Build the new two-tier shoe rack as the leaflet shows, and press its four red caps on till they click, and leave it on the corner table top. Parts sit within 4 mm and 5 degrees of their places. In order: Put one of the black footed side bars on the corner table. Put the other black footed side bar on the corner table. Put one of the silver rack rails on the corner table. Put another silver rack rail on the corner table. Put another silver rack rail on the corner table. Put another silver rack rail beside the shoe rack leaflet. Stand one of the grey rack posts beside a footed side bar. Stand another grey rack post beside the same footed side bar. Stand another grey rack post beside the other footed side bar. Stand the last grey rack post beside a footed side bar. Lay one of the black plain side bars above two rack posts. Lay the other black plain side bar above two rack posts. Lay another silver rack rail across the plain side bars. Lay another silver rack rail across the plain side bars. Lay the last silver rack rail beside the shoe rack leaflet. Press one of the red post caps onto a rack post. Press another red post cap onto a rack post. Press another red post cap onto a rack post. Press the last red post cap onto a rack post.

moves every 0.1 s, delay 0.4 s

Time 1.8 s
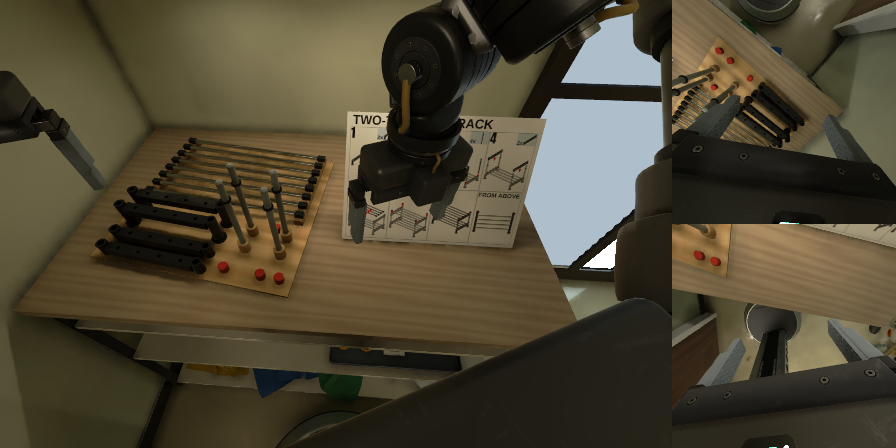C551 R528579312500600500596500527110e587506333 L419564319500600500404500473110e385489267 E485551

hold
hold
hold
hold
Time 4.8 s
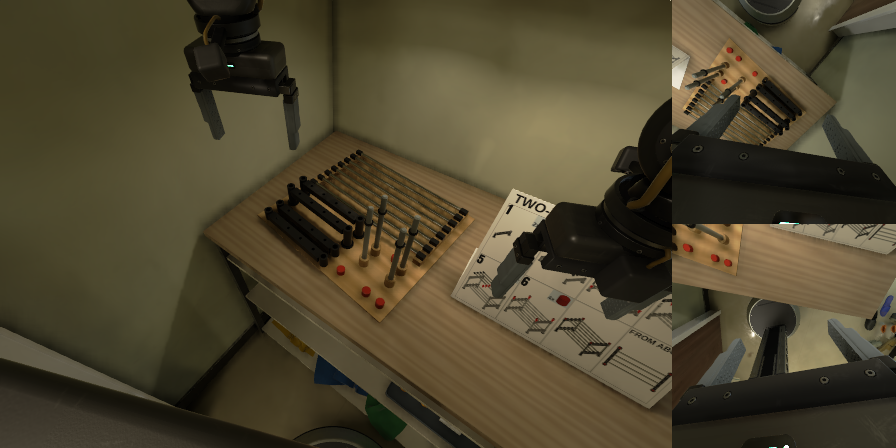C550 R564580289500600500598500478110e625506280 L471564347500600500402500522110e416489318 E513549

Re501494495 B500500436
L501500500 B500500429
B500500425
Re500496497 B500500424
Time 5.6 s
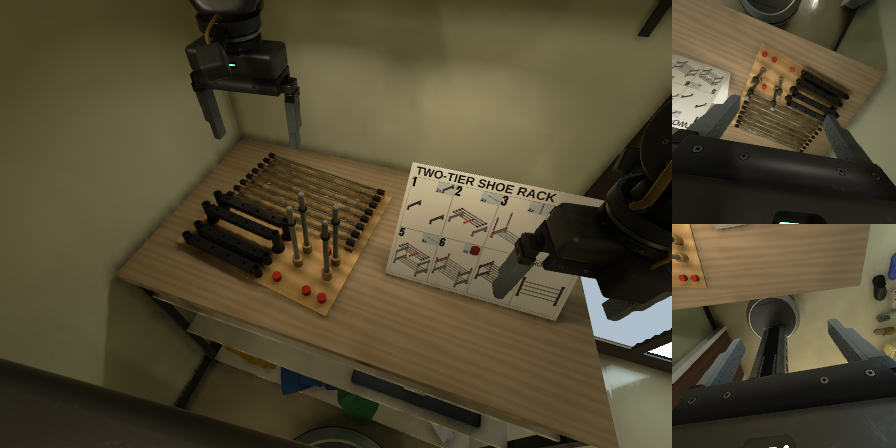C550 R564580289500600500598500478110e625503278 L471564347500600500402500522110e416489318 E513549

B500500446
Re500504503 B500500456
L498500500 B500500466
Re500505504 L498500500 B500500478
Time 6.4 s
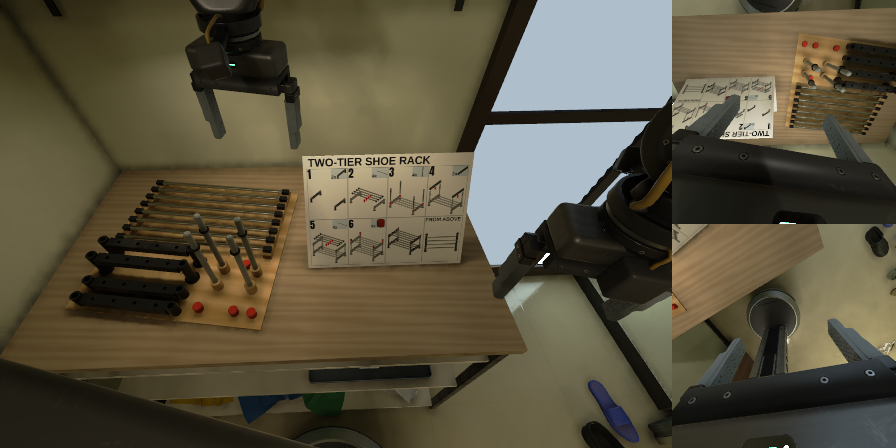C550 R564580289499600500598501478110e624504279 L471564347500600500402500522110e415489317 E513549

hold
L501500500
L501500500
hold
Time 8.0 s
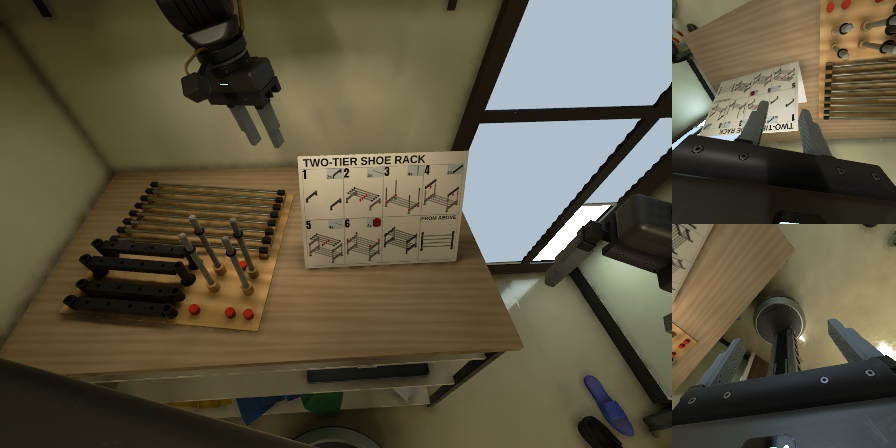C550 R583580289499600500585501447110e638502258 L472577364529596500416525548030e403504323 E513549

R536500499500517500500e509501474 L503521523503513487500
R536500499500518500500 L503522523503513487500
R536500499500518499500 L504522522502513486500
R536500500500517499500 L505522522502513486500
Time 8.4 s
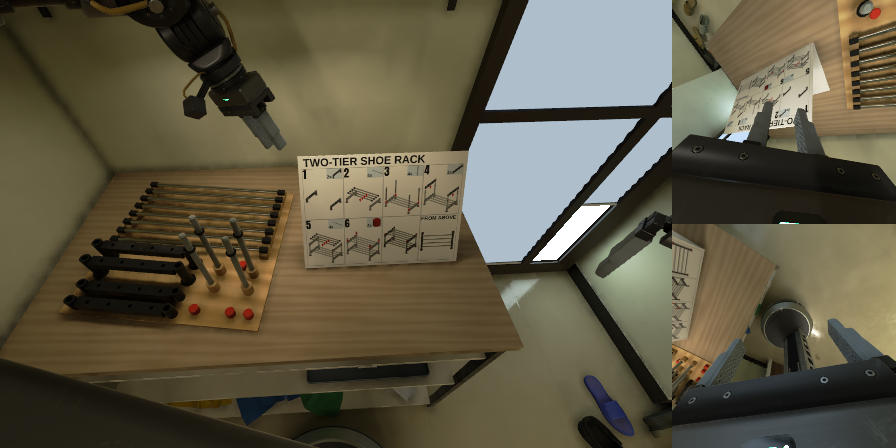C550 R597580289499600500570501429110e642501248 L473584372545589497431537562030e399512326 E513549

R533500500500516499500 L505522523503512486500
R525500500500513499500e504505489 L504522522503512486500
R517499499500509499500e500499492 L504522521503513486500
R508499499 L505522521502513486500
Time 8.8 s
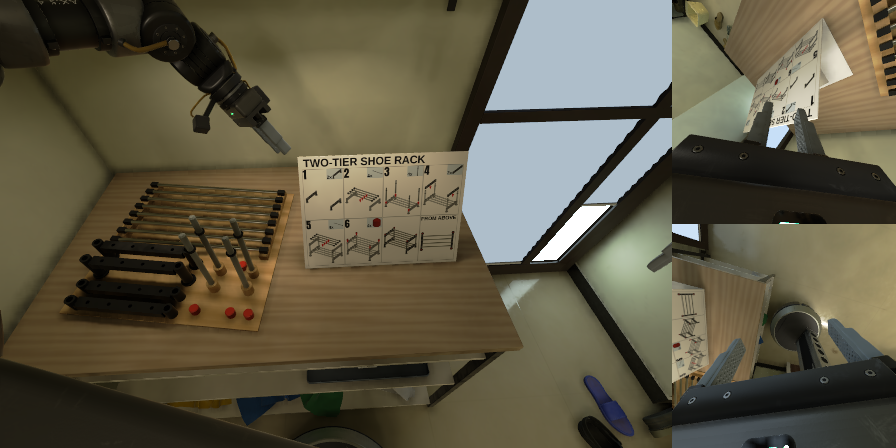C550 R613580288499600500547501412110e647505237 L474595383562578488455547576030e400526333 E513549

L506522520502512487500
L507521515502509490500
L507516510502506493500
L504508505
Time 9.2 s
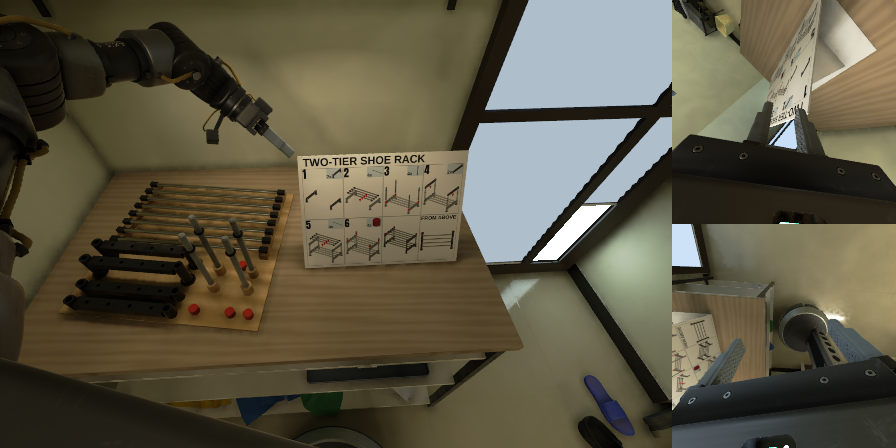C550 R621579288500600500535501406110e649506233 L476604392573565478481550584030e410539339 E513549

L502502501
hold
L500500499500500500500
R500500501
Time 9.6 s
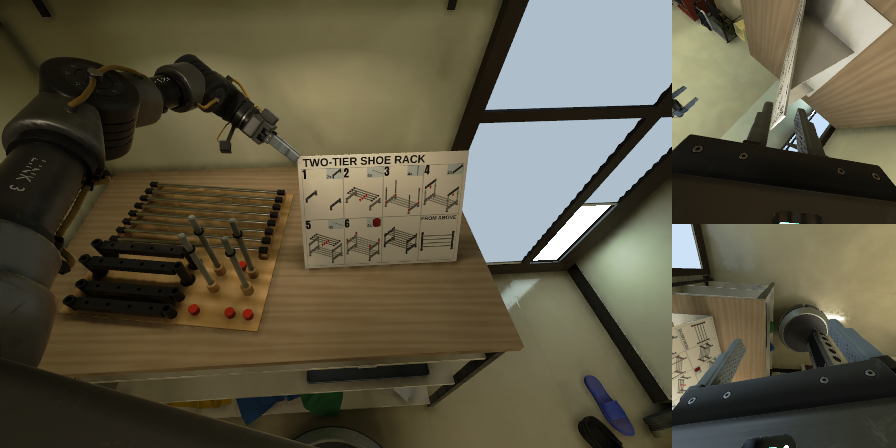C550 R621580288500600500535500406110e648506233 L478611397577557471495550587030e421551342 E513549

hold
L504503499
L512509496
L518513493
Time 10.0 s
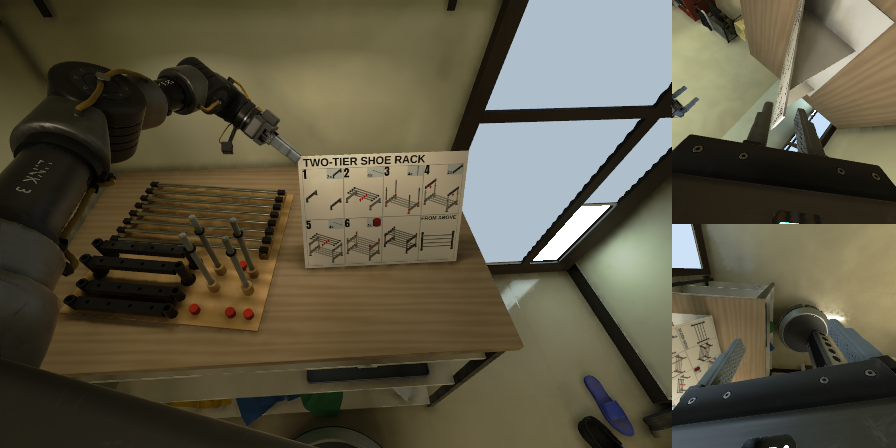C550 R621579288500600500535500406110e649506234 L479610397577557472495550587030e421551343 E513549

L520515492
L518513493
L513510495
L508506497
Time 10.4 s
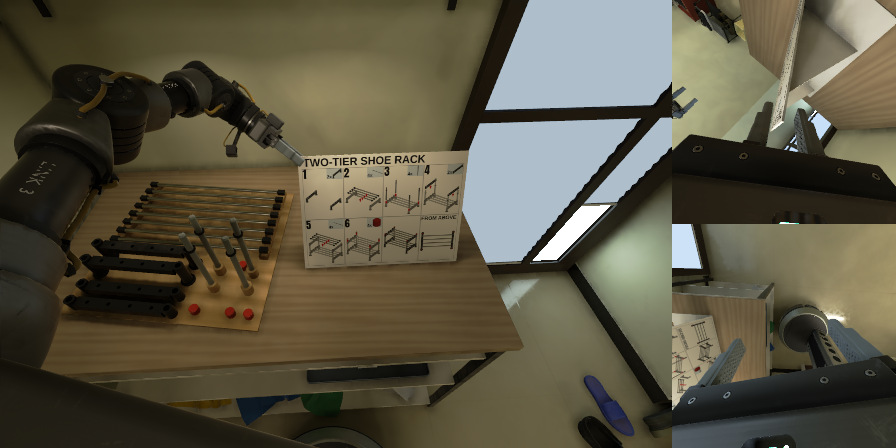C550 R621579288500600500535500406110e649506234 L482613396577557472495550587030e422552343 E513549

hold
hold
L500500499500500500470
hold
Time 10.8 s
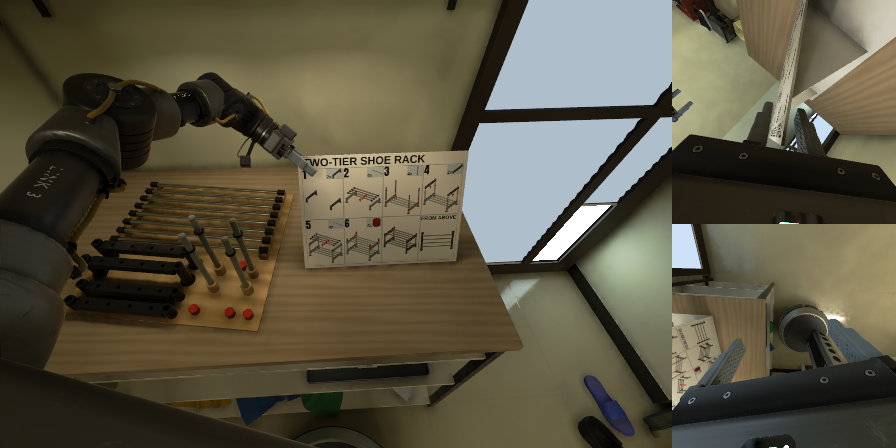C550 R621580288500600500535500406110e648506234 L489618393577557472495550587030e424555343 E513549

hold
hold
hold
hold
hold
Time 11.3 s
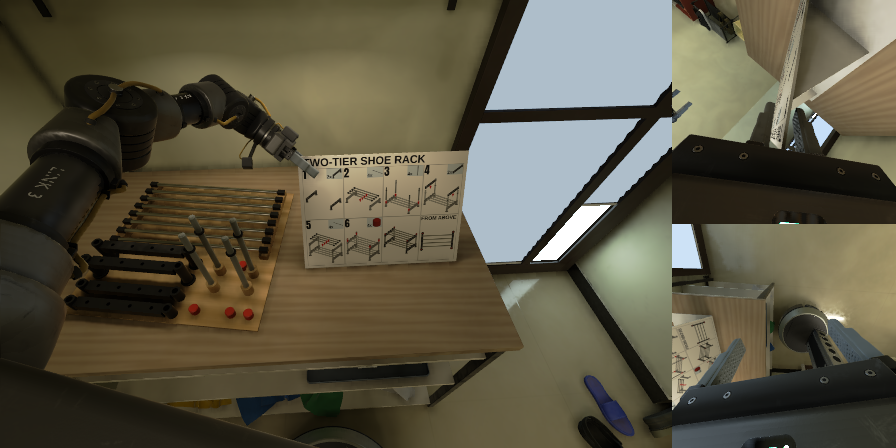C550 R621580288500600500535500406110e648506234 L489618393577557472495550587011e424555343 E513549

hold
L499498500500496500500
L497497500500492500500
L495497500500488500500
L494498499500486500500
L495500499500488499500
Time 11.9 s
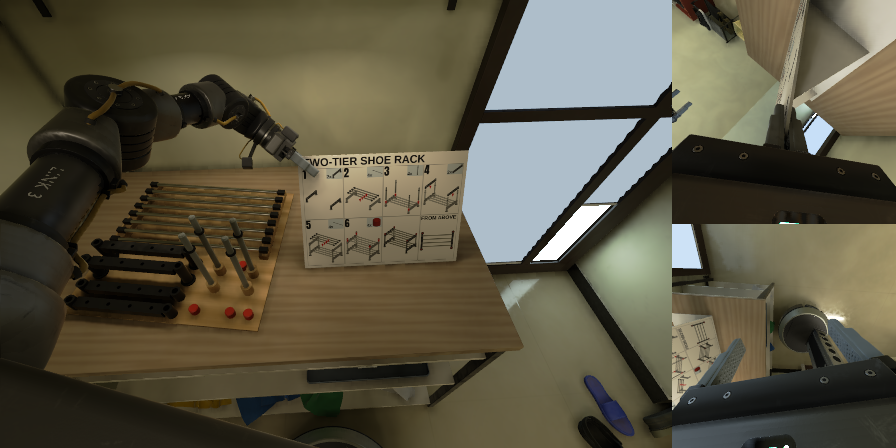C550 R621580288500600500535500406110e648506234 L489618393577557472495550587003e424555343 E513549

L496502500500491499500
R501500500
L500500500500498500500
hold
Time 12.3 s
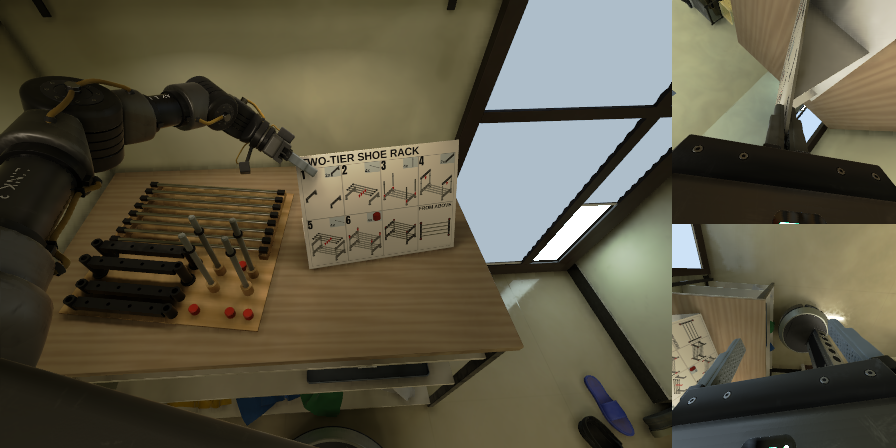C550 R621579288500600500535500406110e649506234 L488618393580558484481550585003e412554340 E513549

hold
L499500500500500500500
hold
hold
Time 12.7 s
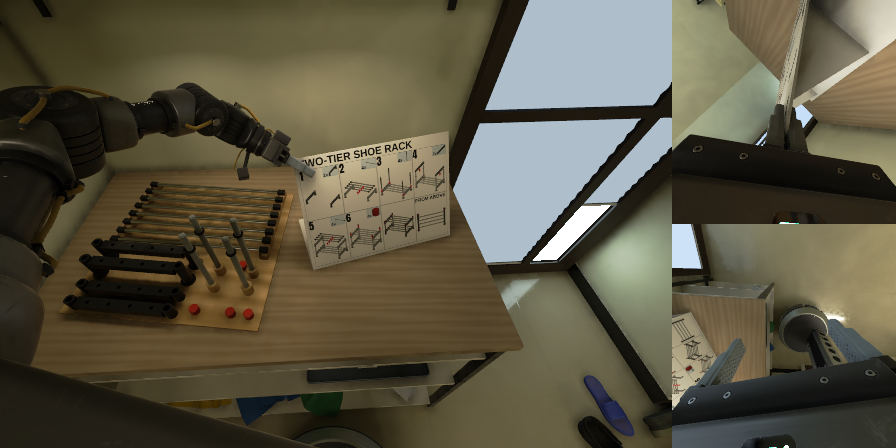C550 R621579288500600500535500406110e649506233 L487618392581557491474550583003e406556338 E513549

L500500500500500500527
hold
hold
hold
hold
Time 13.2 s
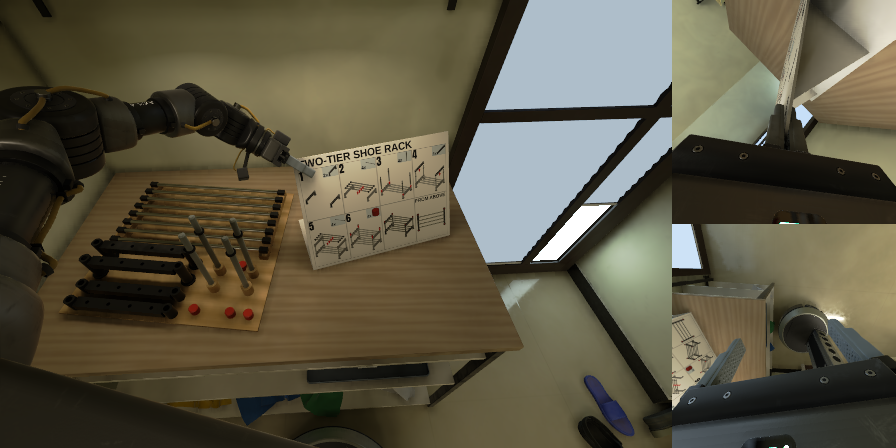C550 R621579288500600500535500406110e649506233 L487618393582557491475550583004e406556338 E513549

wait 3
L493495500
L486489501
L477483503
L470482502500501501512
